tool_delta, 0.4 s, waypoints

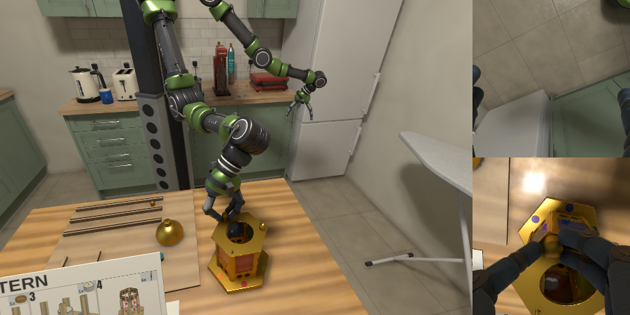R -28 463 430, 0 100 1, 89 -1 46, 15, tips 0 -17 144, 12 15 146, -12 15 146. L 396 531 1305, 0 100 0, -95 0 31, 126, tips 0 75 145, 12 -74 147, -12 -74 147. Base. Camera 1484, 1 54 84, 100 -1 0

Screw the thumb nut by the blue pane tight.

R498500499501501378499t500502501i500498501m500499501 L500501500 B500500500
